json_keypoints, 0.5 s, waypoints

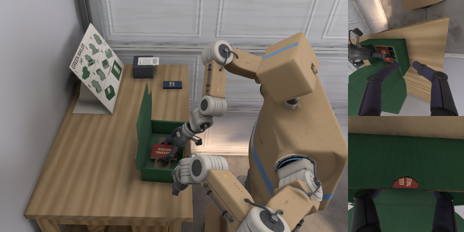R 459 -21 859, 59 1 -81, -1 100 0, 70, tips 0 -46 146, 0 41 147. L 398 183 951, 22 -50 -83, 13 86 -49, 28, tips 0 22 146, 0 -22 146. Base. Camera 352 833 1825, 6 -74 -67, -100 -9 1
{"right": {"points": [388.7, -21.8, 955.7, 459.9, -65.9, 858.6, 458.6, 24.4, 858.7], "thumb": [0.0, -45.6, 146.3], "index": [0.0, 41.4, 146.6]}, "left": {"points": [371.6, 243.2, 1051.0, 401.4, 203.4, 939.2, 395.3, 162.1, 962.5], "thumb": [0.0, 22.4, 146.2], "index": [0.0, -22.0, 146.5]}, "base": [0.0, 0.0, 0.000]}

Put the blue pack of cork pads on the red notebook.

{"right": {"points": [378.1, -37.4, 1023.8, 449.3, -90.6, 926.6, 447.8, 17.8, 926.7], "thumb": [0.0, -52.8, 146.3], "index": [0.0, 52.2, 146.5]}, "left": {"points": [371.6, 243.1, 1051.2, 401.4, 203.5, 939.3, 395.2, 161.9, 962.7], "thumb": [0.0, 22.1, 146.2], "index": [0.0, -22.5, 146.7]}, "base": [-0.1, 0.0, 0.000]}
